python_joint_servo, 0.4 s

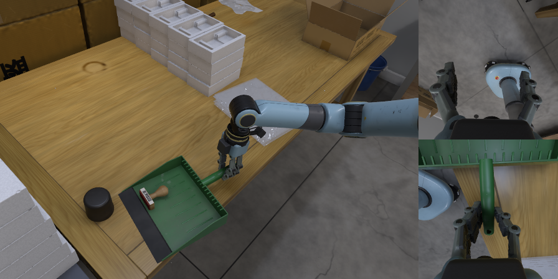R joints 5 46 98 49 -93 -25, 409 -468 802, 8 5 -100, 51 -86 0, 22. L joints 27 0 90 0 -114 0, 501 241 818, 0 0 -100, 0 -100 0, 104. Torso joints 442. Camera 570 126 1545, -12 -70 -71, -99 7 10
right.servo_j([0.088, 0.801, 1.702, 0.855, -1.622, -0.436])
right.gripper.move(0.022)
left.servo_j([0.466, 0.000, 1.569, 0.000, -1.996, 0.000])
left.gripper.move(0.104)
torso.move(0.442)

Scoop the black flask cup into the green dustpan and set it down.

right.servo_j([0.113, 0.801, 1.665, 0.849, -1.629, -0.445])
right.gripper.move(0.000)
left.servo_j([0.466, -0.001, 1.569, -0.002, -1.996, -0.001])
